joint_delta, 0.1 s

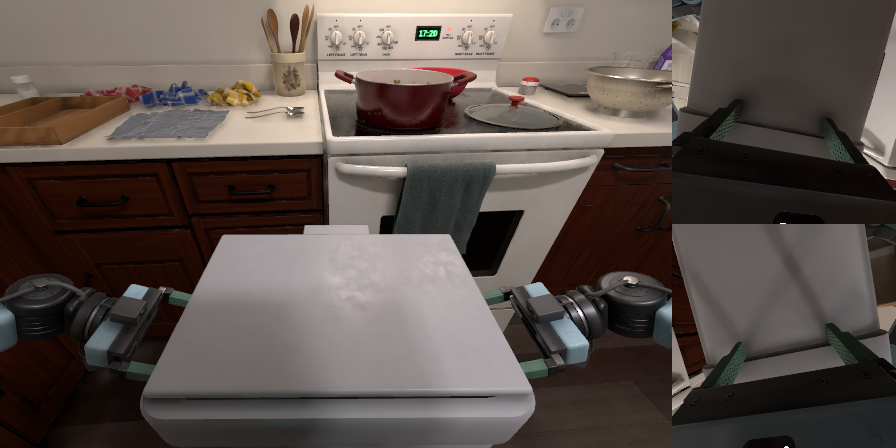R joints 109 64 -94 92 -22 57 -99, 517 -226 763, -1 93 -37, -100 -1 0, 110. L joints 110 65 -95 94 -22 55 -99, 515 224 762, 1 -93 -37, 100 1 0, 110. Torso joints 258. Base. Head 0 35. Camera 246 1 1174, 81 0 -58, 0 -100 0

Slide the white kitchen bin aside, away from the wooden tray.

R498493500513502482504500 L498489500515502478505500 B500496500
